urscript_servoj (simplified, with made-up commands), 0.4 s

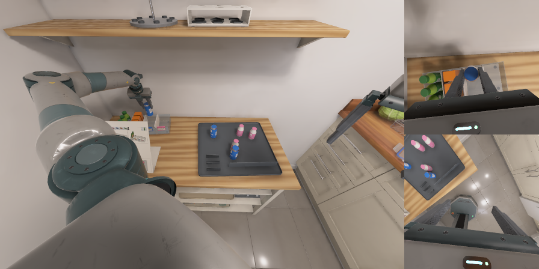R joints 120 28 -97 108 -63 89 -102, 515 -86 456, 0 0 -100, 0 -100 0, 128. L joints 85 97 -103 75 -96 55 32, 397 890 159, 22 26 -94, 76 -65 0, 42. Torso joints 816. Base. Head 45 47. Camera 111 60 721, 48 48 -73, 71 -71 0
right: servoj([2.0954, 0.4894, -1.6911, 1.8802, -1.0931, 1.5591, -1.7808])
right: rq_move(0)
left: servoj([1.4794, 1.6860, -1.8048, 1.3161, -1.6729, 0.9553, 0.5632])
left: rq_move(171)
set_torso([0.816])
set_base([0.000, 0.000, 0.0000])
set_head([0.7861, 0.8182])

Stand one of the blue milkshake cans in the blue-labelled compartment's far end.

left: servoj([1.4491, 1.6675, -1.8434, 1.2980, -1.6514, 0.8910, 0.5698])
left: rq_move(191)
set_base([0.000, 0.000, 0.0001])
set_head([0.7834, 0.8174])
